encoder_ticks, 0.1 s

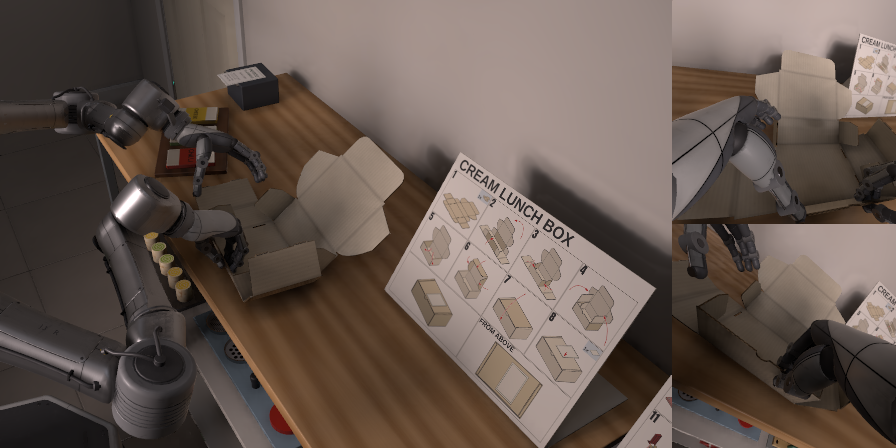R joints 60 49 -66 137 31 -91 84, 558 -79 59, 12 3 -99, 98 18 12, 0, tips 17 44 134, 24 57 136, 6 57 135, -12 55 131. L joints 43 52 -41 132 40 -69 108, 610 85 116, 8 -73 -68, -97 -21 11, 104, tips 8 19 129, 25 -124 126, 7 -125 126, -11 -124 124. Torso joints 580. Base. Camera 418 -1110 920, 26 75 -60, 94 -33 0
2734,2607,1297,3611,2402,1009,3000,0,17,44,134,24,57,136,6,57,135,-12,55,131,2541,2638,1585,3547,2508,1267,3273,104,8,19,129,25,-124,126,7,-125,126,-11,-124,124,580,0,0,2048

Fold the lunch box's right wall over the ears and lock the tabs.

2755,2549,1283,3586,2397,931,3057,0,18,75,119,21,38,126,6,52,132,-11,49,129,2584,2634,1570,3497,2542,1266,3258,104,8,22,126,25,-124,128,7,-124,128,-11,-123,126,580,0,0,2048
